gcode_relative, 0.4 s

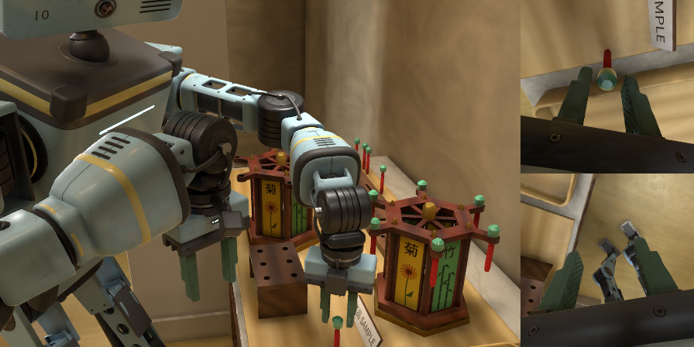R 410 -218 265, 0 0 -100, -48 -88 1, 52. L 557 -47 109, -1 0 -100, 100 5 -1, 31. Base. Camera 692 -734 683, -34 85 -40, 93 35 -3

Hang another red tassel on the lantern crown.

T2 G91 G1 X-0.2 Y-0.2 Z-0.8 A0.0 B0.2 C-0.2 S13.7
